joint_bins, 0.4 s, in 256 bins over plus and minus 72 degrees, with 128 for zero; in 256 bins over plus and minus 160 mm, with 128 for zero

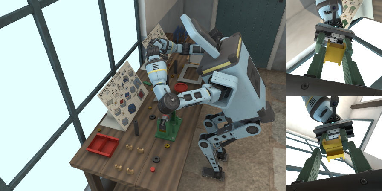R joints 109 14 -55 77 -16 52 152, 526 85 381, -32 88 35, -58 -48 66, 50. L joints 132 53 -62 107 119 -53 34, 516 112 391, 33 -88 -35, 59 48 -65, 32. Torso joints 315. Base. Camera 20 1373 1083, 34 -71 -62, -92 -38 -7

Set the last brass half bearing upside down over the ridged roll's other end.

126 132 129 128 129 132 127 115 130 128 130 126 130 125 128 46 128 128 128 128
